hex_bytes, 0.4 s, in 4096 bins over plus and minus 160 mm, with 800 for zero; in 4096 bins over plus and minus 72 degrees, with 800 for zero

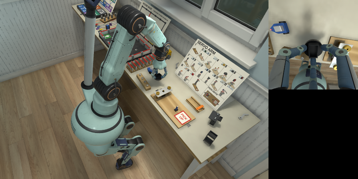R 182 892 923, 1 100 1, 18 0 -98, 43, tips 0 -29 147, 28 17 147, -23 13 147. Base. Camera 1734, 1 75 66, 100 -2 0

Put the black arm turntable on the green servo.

84ABFE7827F87F88ABCE1800800800800800800800800800800800800
